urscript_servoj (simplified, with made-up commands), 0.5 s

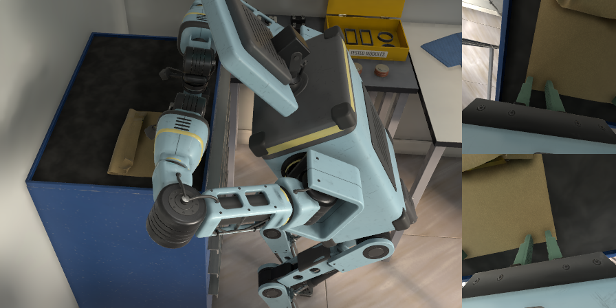R joints 142 30 -90 125 -78 89 -86, 394 -85 975, 14 0 -99, 0 -100 0, 26. L joints 144 33 -93 127 103 -87 93, 392 104 975, 15 1 -99, 1 -100 -1, 26. Torso joints 345. Base. Camera 221 958 1961, 3 -68 -73, -100 -7 3
right: servoj([2.4701, 0.5292, -1.5778, 2.1765, -1.3666, 1.5475, -1.5010])
right: rq_move(195)
left: servoj([2.5166, 0.5815, -1.6230, 2.2128, 1.7914, -1.5243, 1.6318])
left: rq_move(195)
set_torso([0.345])
set_base([0.000, 0.000, 0.0000])

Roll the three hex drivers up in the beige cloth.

right: servoj([2.4651, 0.5123, -1.5812, 2.1699, -1.3749, 1.5421, -1.4905])
right: rq_move(234)
left: servoj([2.5118, 0.5596, -1.6271, 2.2031, 1.7851, -1.5225, 1.6429])
left: rq_move(236)
